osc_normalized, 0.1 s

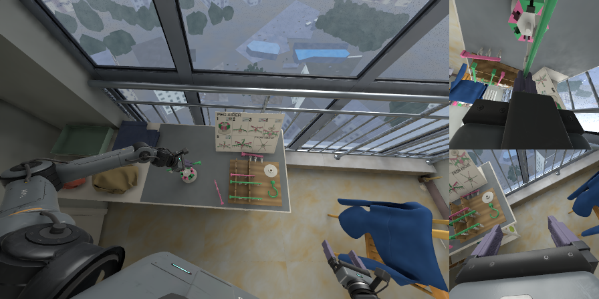R 257 -447 308, 68 4 -73, 3 -100 -3, 94. L 374 300 189, 28 -37 -89, 80 60 0, 5. Base. Head 22 67. Camera 214 22 1007, 36 15 -92, 37 -93 0

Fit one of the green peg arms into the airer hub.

[0.000, 0.000, 0.000, 0.000, 0.000, 0.000, -1.00, -0.096, 0.108, -0.007, 0.001, 0.000, 0.022, 0.99, 0.000, 0.000, 0.000, 0.000, 0.000]
